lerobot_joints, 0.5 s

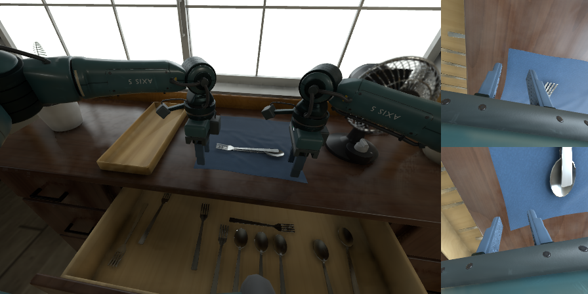R joints 88 29 -82 90 -91 98 -28, 491 -112 198, 0 0 -100, 100 -2 0, 42. L joints 103 30 -103 90 -78 84 -32, 495 123 200, 0 0 -100, 100 0 0, 42. Torso joints 243. Base. Camera 114 14 539, 77 13 -63, 16 -99 0
{"right_j1.pos": 88.2, "right_j2.pos": 29.0, "right_j3.pos": -81.7, "right_j4.pos": 90.3, "right_j5.pos": -91.4, "right_j6.pos": 97.6, "right_j7.pos": -28.0, "right_grip.pos": 39, "left_j1.pos": 103.5, "left_j2.pos": 30.0, "left_j3.pos": -102.8, "left_j4.pos": 90.3, "left_j5.pos": -78.3, "left_j6.pos": 84.2, "left_j7.pos": -31.8, "left_grip.pos": 38, "t1.pos": 243.1, "forward.pos": 0.0, "left.pos": 0.0, "turn_left.pos": 0.0}

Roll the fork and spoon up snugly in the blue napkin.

{"right_j1.pos": 84.9, "right_j2.pos": 29.5, "right_j3.pos": -83.5, "right_j4.pos": 91.1, "right_j5.pos": -94.1, "right_j6.pos": 94.4, "right_j7.pos": -27.9, "right_grip.pos": 30, "left_j1.pos": 100.1, "left_j2.pos": 30.1, "left_j3.pos": -104.4, "left_j4.pos": 91.3, "left_j5.pos": -81.2, "left_j6.pos": 80.9, "left_j7.pos": -30.5, "left_grip.pos": 31, "t1.pos": 243.1, "forward.pos": 0.0, "left.pos": 0.0, "turn_left.pos": 0.0}
